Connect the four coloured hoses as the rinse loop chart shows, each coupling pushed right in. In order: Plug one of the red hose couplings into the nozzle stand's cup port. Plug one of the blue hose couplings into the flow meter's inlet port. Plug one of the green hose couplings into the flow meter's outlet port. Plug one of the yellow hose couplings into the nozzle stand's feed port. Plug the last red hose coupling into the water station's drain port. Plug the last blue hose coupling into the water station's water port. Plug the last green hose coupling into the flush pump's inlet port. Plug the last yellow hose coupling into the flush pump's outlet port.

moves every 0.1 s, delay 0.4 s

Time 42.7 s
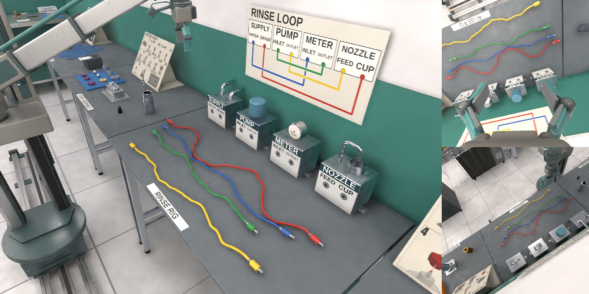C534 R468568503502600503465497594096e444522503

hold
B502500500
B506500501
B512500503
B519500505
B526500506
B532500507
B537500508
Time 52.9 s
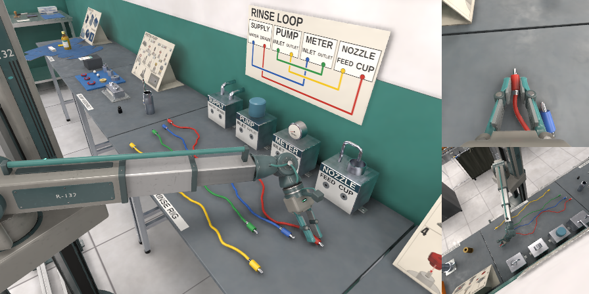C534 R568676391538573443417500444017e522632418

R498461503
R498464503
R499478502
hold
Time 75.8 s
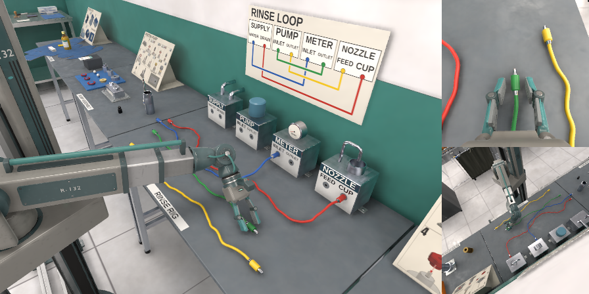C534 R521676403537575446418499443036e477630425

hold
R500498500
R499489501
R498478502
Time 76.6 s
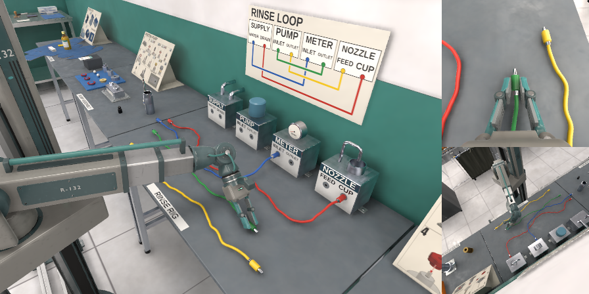C534 R521673403537575446418499443017e477629425

hold
hold
hold
R507498510500496499500
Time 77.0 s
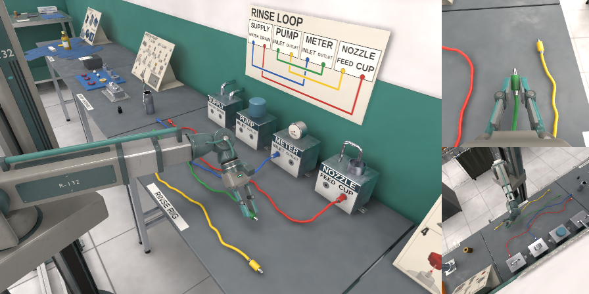C534 R520662404537575446418500443017e476619425

R514496521500490499500
R519494530500481500500
R520495533500473500500
R520495534500467500500
R520496534500465500500
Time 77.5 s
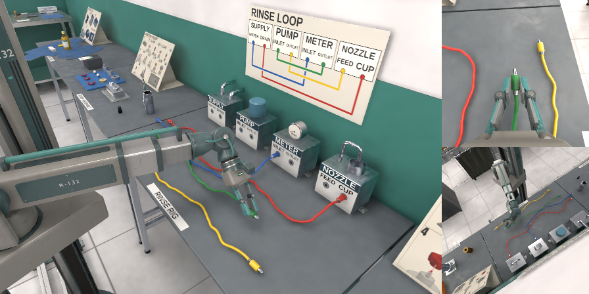C534 R521661406539575447419500441017e476618426

R520497534500464500500
R519498533501464500500
R519498533501464500500
R518498534501464500500
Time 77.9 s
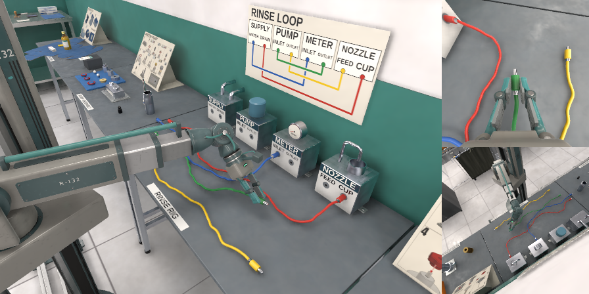C534 R529659417554575461443499418017e475617429

R518498534500465500500
R518499534500465500500
R518500534501465500500
R518501535501464500500
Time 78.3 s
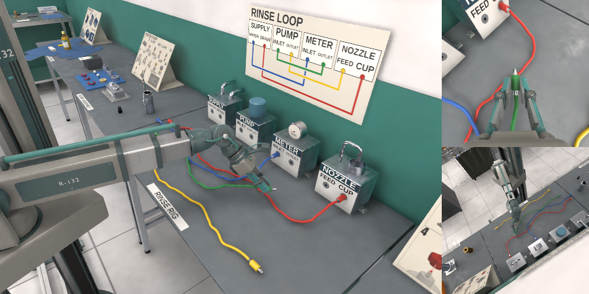C534 R535658429565575488483499402017e475616427

R519504537501465500500
R520508539500467500500
R522513538500477500500
R522516534500488500500
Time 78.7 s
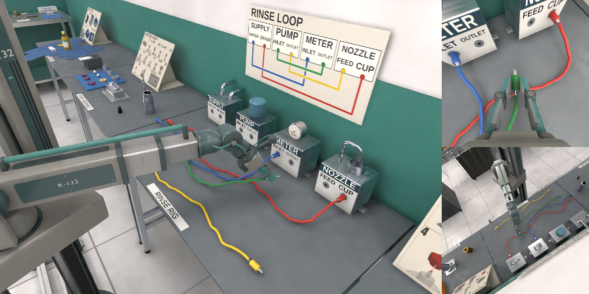C534 R542658442564575516525499403017e481615424

R519512525
R515506516
R511502509
R507500505
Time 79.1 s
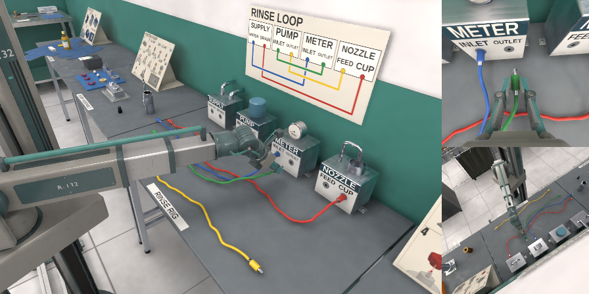C534 R549661455554575537557499418017e493617425

R504500503
R502500501
hold
R501500500
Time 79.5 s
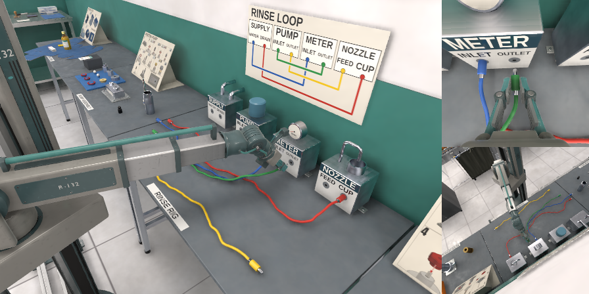C534 R555664461554575538558499419017e500620430

hold
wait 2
R503500502
R505500504
R508500506
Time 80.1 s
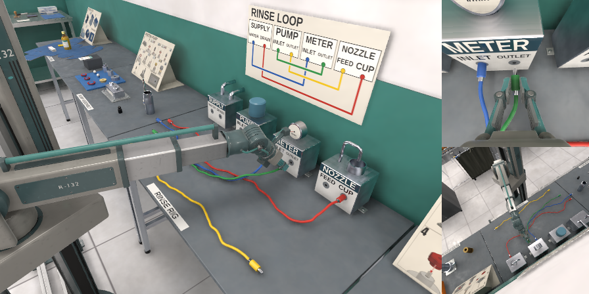C534 R555664461554575538558499419017e501620431

R508500506
R509500507500499500500
R509500507
hold
hold
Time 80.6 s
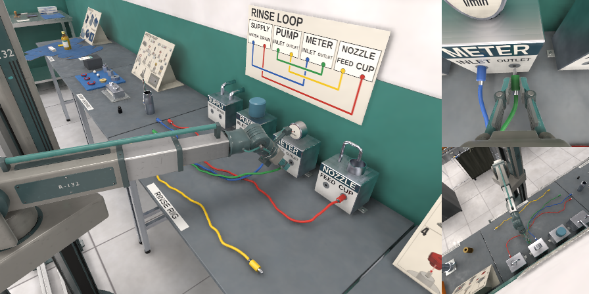C534 R557664463554575538558499419017e503620432

hold
hold
R505500504
R509500506
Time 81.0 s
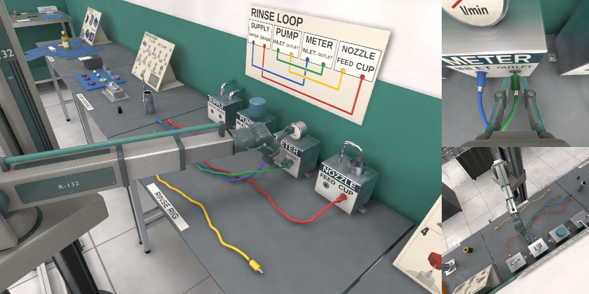C534 R560664465553576538559499419017e506620434

R511500508
R511500508
R510500507
hold
hold
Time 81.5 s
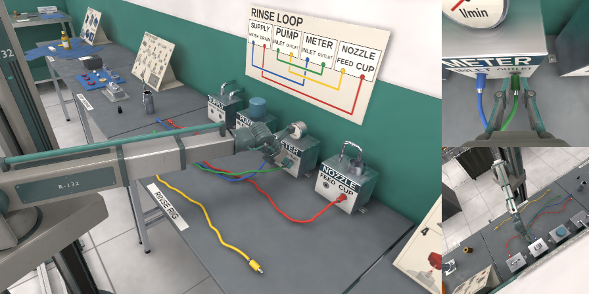C534 R560664465553576538559499419017e507620435

R503500502
R499500499
R498499498
hold
hold
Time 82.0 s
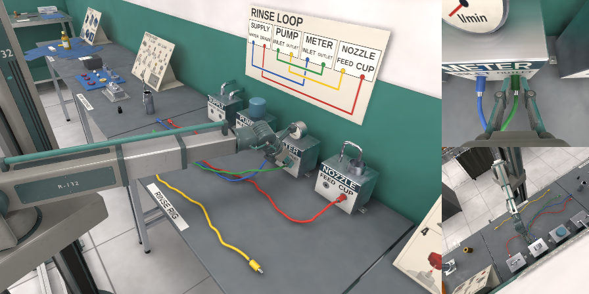C534 R561664466552577538559499419017e509620436

R498499499500500500514
hold
hold
hold
hold
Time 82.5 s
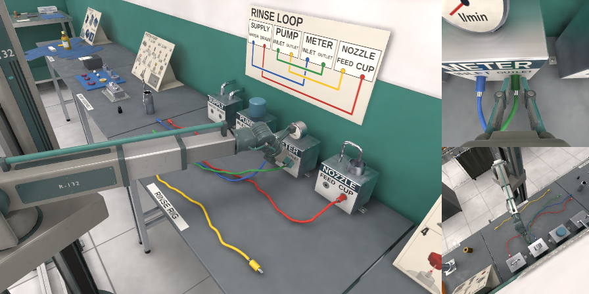C534 R561664466553575538559499419017e508620435

hold
hold
hold
R495490496500500500508
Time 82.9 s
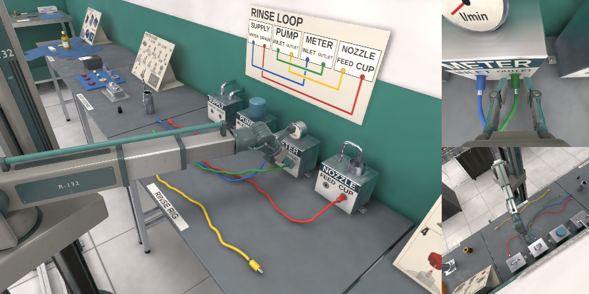C534 R561664465553575538559499419031e507620435

R488480490500501500500
R479470478500503500500
R473468467500507500500
R471476454500516500500
R471485446501525500500
R472495441501531500500
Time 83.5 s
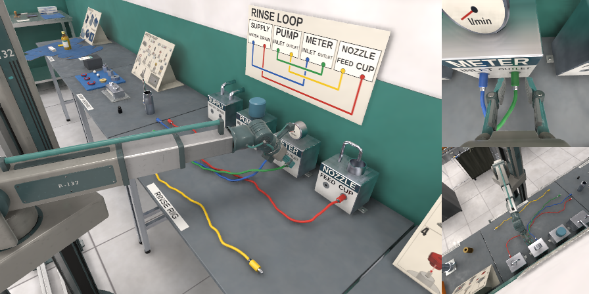C534 R558660463554575538558499419039e505618434

R473499440500534500500
R474500439500535500500
R474500439500536500500
R474501438500536500500
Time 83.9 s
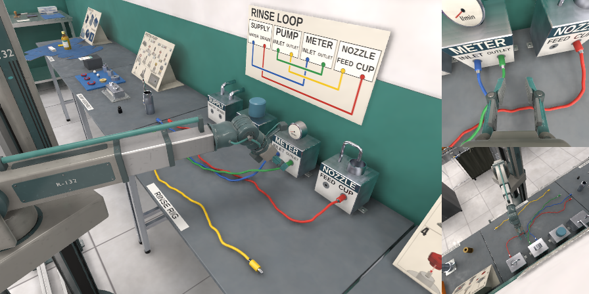C534 R548652447560575526540500408039e492610425

R473502438499536500500
R473504438499536500500
R473505439499536500500
R472507439499536500500
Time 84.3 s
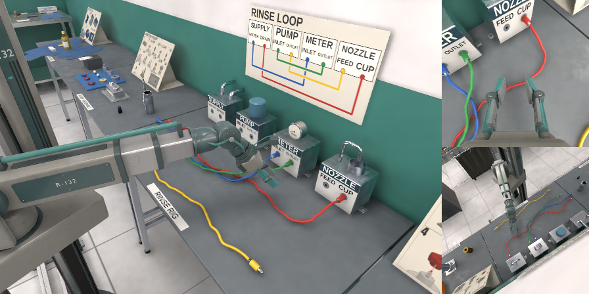C534 R539652426566575500499501400039e479610418

R472509439499536500500
R473513440500533500500
R475515441500528500500
R482517447499519500500
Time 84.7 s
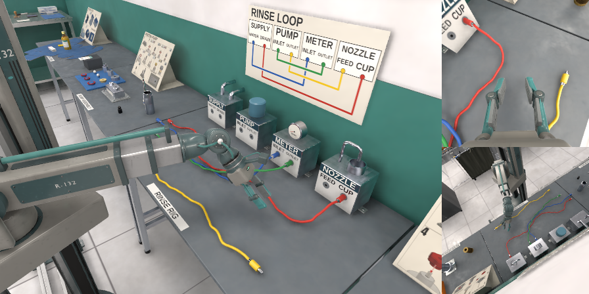C534 R529653404560575472457501410039e472611413

R491517455499510501500
R499515468
R503512479
R504507488
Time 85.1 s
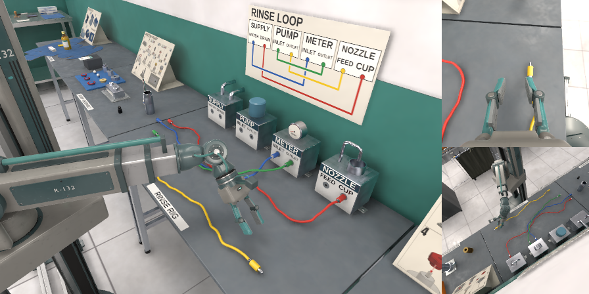C534 R519657383545575452427501432039e470614405

R504505493
hold
hold
hold
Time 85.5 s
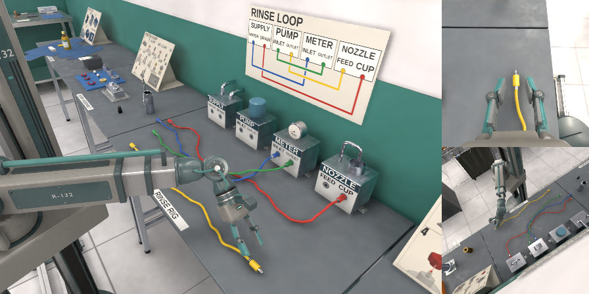C534 R519662371542575449423500436039e470618397

R501510500500501499500
R502520499
R502526499
R501525499
R500520499
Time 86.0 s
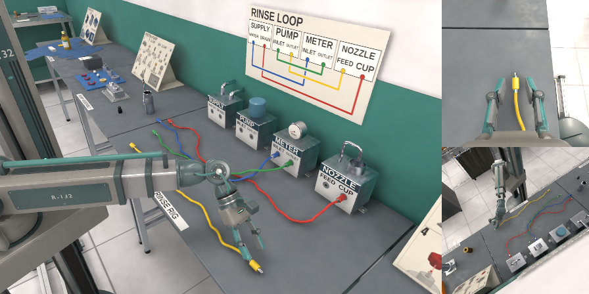C534 R519663370542575449423500436039e471620395

R500514500
R500509500
R500505500
R500503500
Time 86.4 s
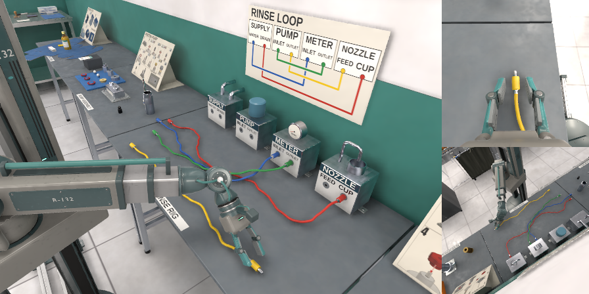C534 R520671370542575449423500437039e472626395

hold
R500501500500500500462
hold
hold
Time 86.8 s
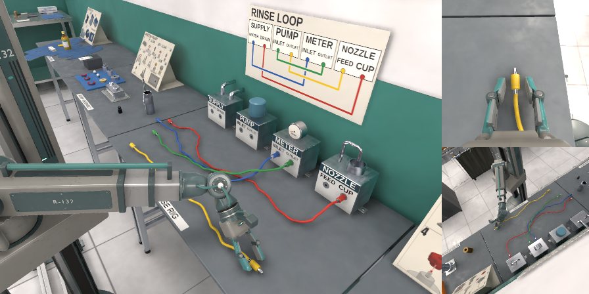C534 R520675370542575449423500437039e472629395

hold
hold
hold
hold
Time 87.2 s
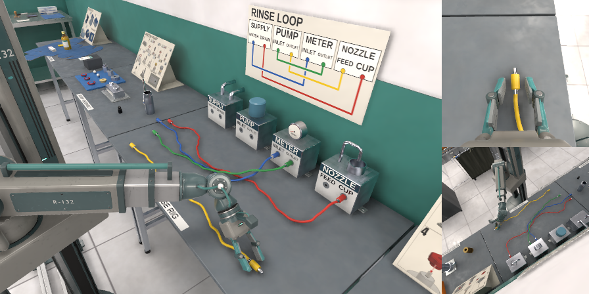C534 R520675370542575449423500437036e472630395

hold
R500498500
R500489501
R499477502
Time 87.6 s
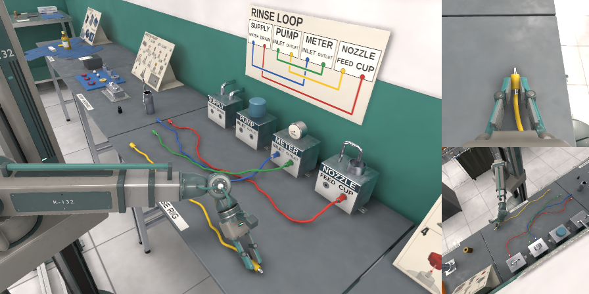C534 R520675370542575449423500437017e472630395

R498465503
R497461503
R498471502
R499485501
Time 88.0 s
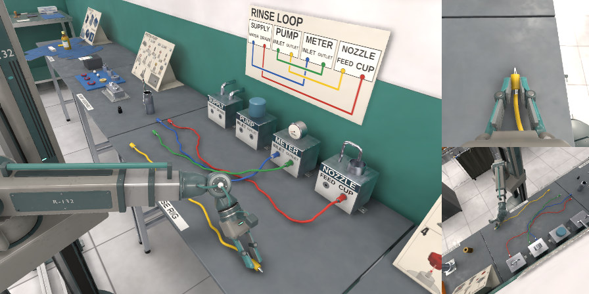C534 R520673370542575449423500437016e472629395

hold
hold
hold
R509498508500498500500
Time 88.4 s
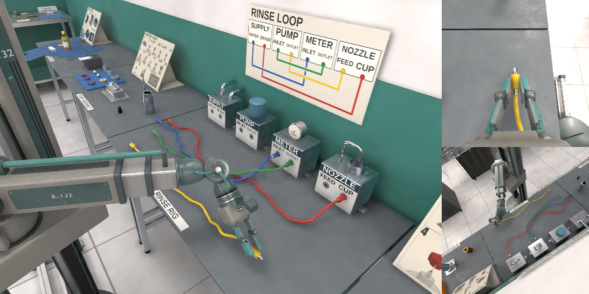C534 R519662371542575449423500437016e471619396

R519496517500494500500
R530495528500485500500
R535495533500475500500
R538495536500468500500
R538495536501465500500
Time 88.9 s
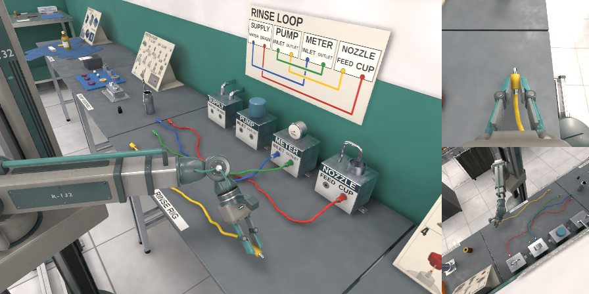C534 R521661372543575449423500436016e471618396

R537497536501465500500
R537498536501464499500
R537498536500464499500
R537498536500464499500
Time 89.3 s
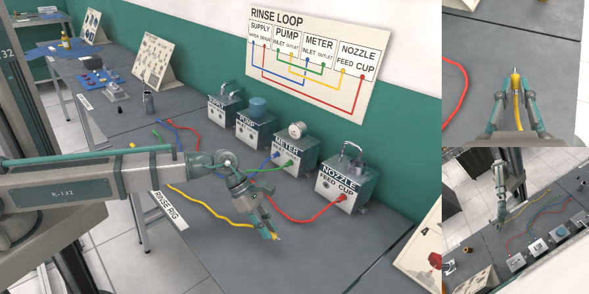C534 R533659384555575464445500416016e476617400

R536499536500465500500
R536499536501465500500
R536500536501464500500
R536501536501464499500
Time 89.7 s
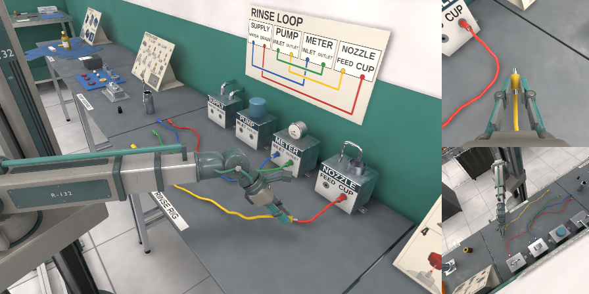C534 R546658397565575491486500401016e483616398

R537504538500466499500
R538508539500470499500
R536513537500480500500
R531516531
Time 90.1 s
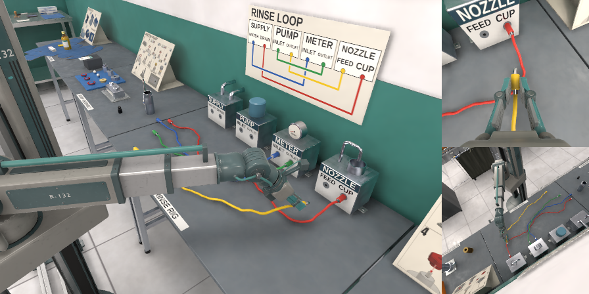C534 R559658409563575519528500404016e496615396

R524513522501497500500
R517507514
R511502508
R507500505500500500500
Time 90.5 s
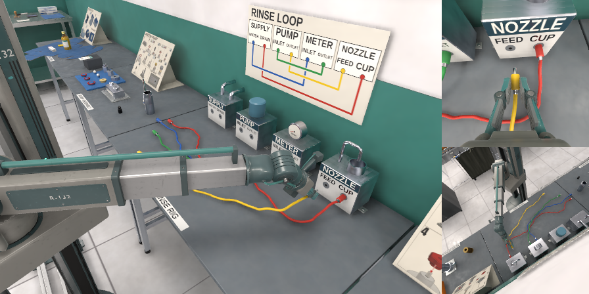C534 R572661423554575538557500418016e515618397

R504500503
R503500502
hold
hold
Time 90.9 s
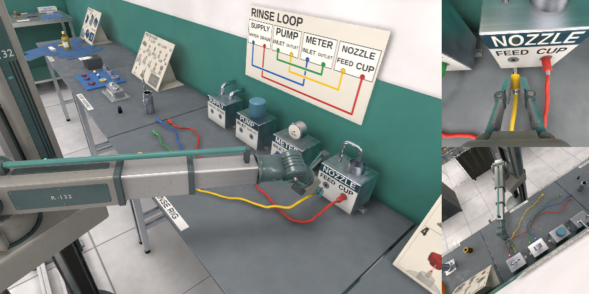C534 R578664428554575539558500419016e522621402

hold
hold
hold
R502500503
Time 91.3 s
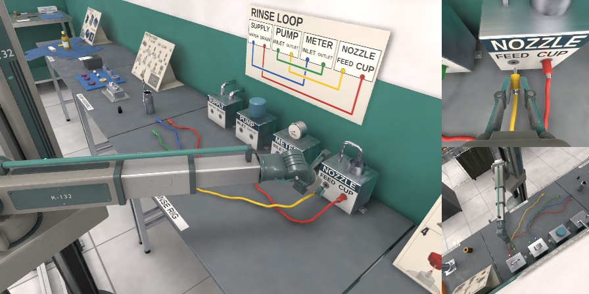C534 R579664429554575539558500419016e524621403

R504500506
R506500508
R507500507
R509500507
R509500506
R507500505
hold
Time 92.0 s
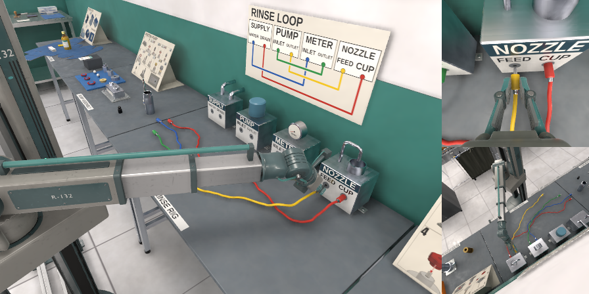C534 R580664430554575539558500419016e525621404

hold
hold
R505500503
R508500506
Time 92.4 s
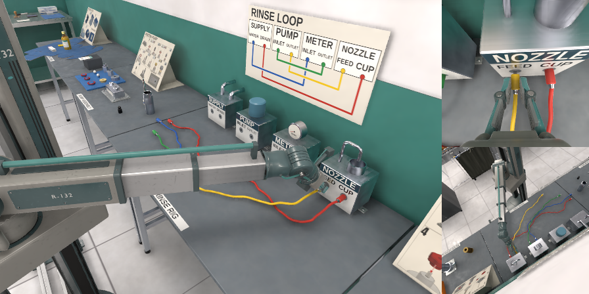C534 R583664432554575539558500419016e528621406

R511501508
R512501508
R510501507
hold
hold
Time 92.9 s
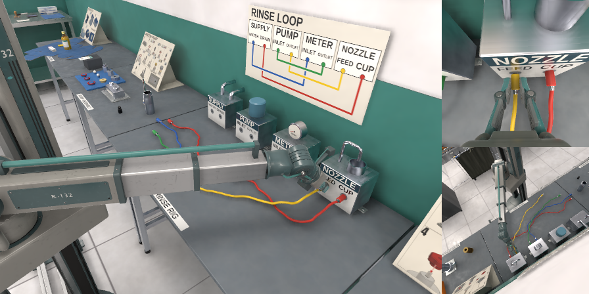C534 R584664433553576538558500419016e529620407

R503501502
R499501499
R498501498
hold
hold
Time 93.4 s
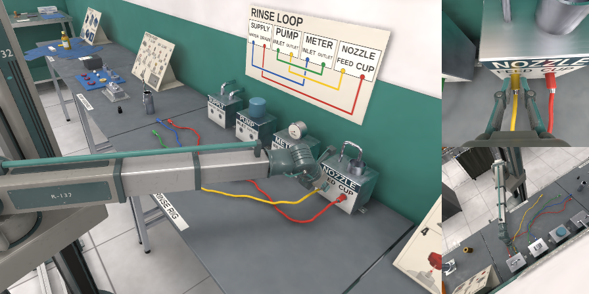C534 R584664433553576538558500419016e530620407

R498500500500500500514
hold
hold
R498500499
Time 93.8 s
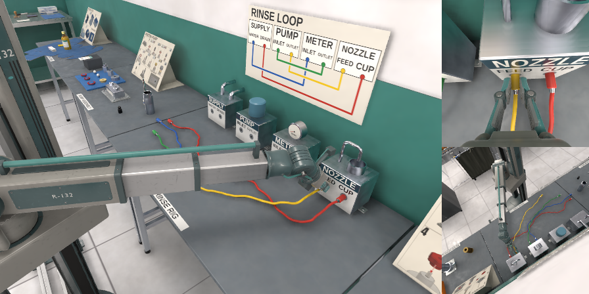C534 R584664433554575539558500419016e529621407

hold
hold
hold
hold
R495491496500500500508
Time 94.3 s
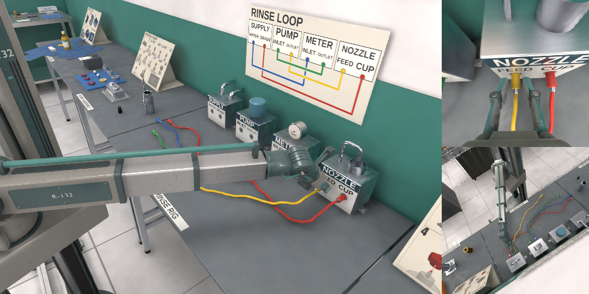C534 R584664433554575539558500418031e528621407

R488481494
R474469496500499500500
R463465504500498500500
R455474519500495500500
R452485534500493500500
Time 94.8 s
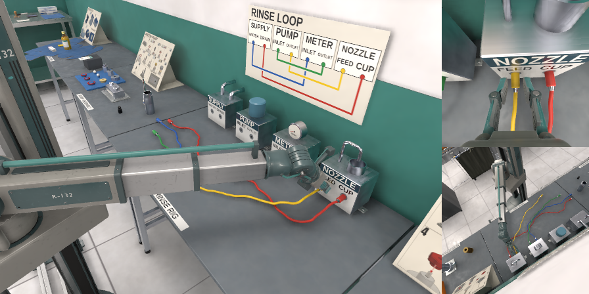C534 R583663432554575539558500419032e528620406

R451496544500489500500
R452499548500486500500
R452500548500483500500
R452500547500482500500
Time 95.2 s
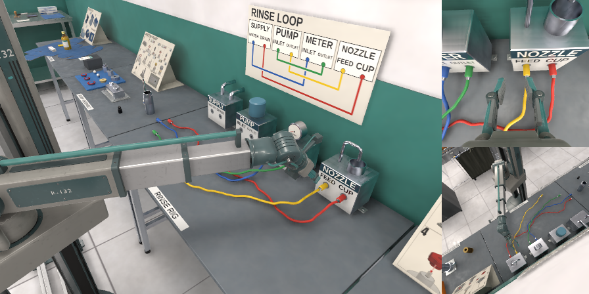C534 R570652435553575540561500421039e517611406

R452500548501482501500
R452499548501482500500
R452499547501482500500
R451500548501481500500
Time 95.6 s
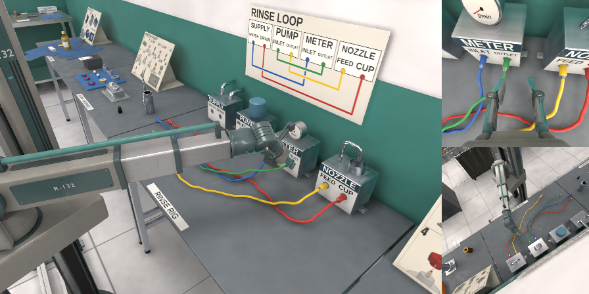C534 R553652452545575549573500432039e504610416

R451500547500481501500
R452500547500482501500
R452500547500482500500
R452500548501482500500
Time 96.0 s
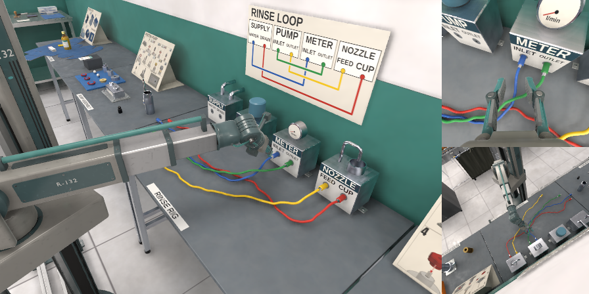C534 R536651469534574558586500450039e494610426

R451500547501481500500
R452499547501482500500
R451500547500482500500
R452499547500482501500
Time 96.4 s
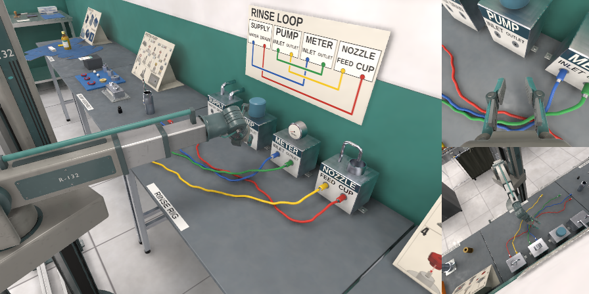C534 R518651486520575564595500470039e486610437

R451500547500481501500
R452500547501482501500
R451500547501482500500
R452500547501482500500
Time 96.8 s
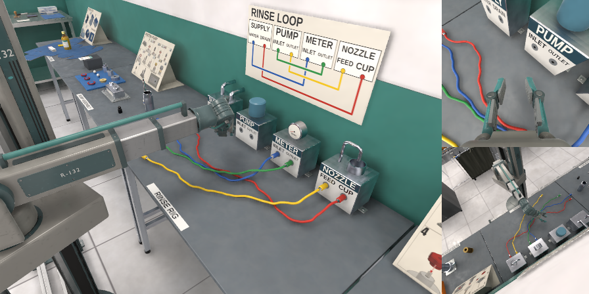C534 R501651503506574567600500492039e478610450

R452500546501481500500
R452501547501482501500
R452502546500482501500
R452504546500482500500
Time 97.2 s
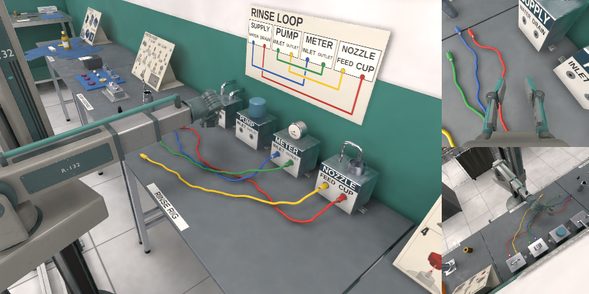C534 R484651520490574566599500514039e471610464

R452506546500483500500
R452509546501484500500
R452512546501487501500
R454515545500490501500
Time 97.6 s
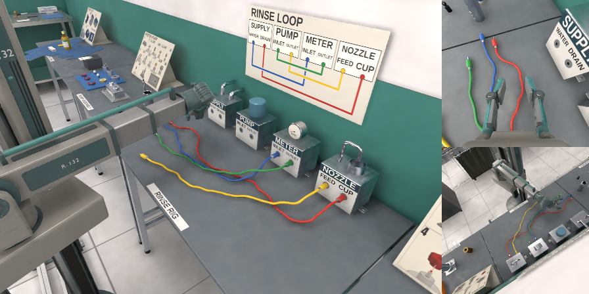C534 R467652536475574563593500536039e464611480

R459516542
R466516537500497500500
R475514528
R484511520
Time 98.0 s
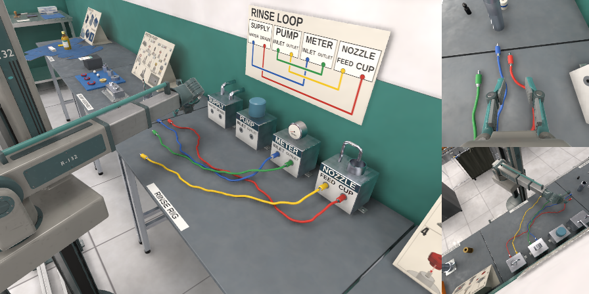C534 R449655553464573558585500553039e456613498

R491507512
R495505508
hold
hold
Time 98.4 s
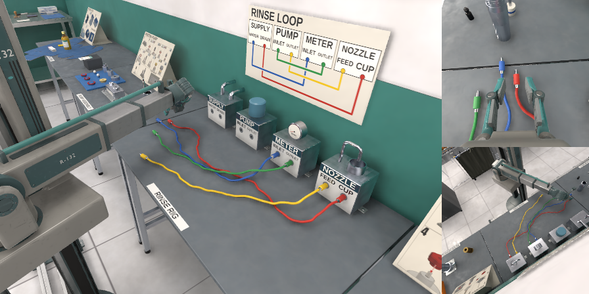C534 R438661565462574556583501556039e447618512

R500500500
hold
hold
R500510500500499500500
